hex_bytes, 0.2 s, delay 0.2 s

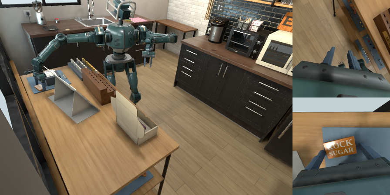R -837 850 1214, -11 99 -13, -79 0 62, 110. L 61 675 1380, -3 91 -41, -100 0 7, 40. Base. Camera 875, 4 60 80, 100 -7 0

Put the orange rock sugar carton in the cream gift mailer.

8008008008008008003A3800800800800800800A1F800800800
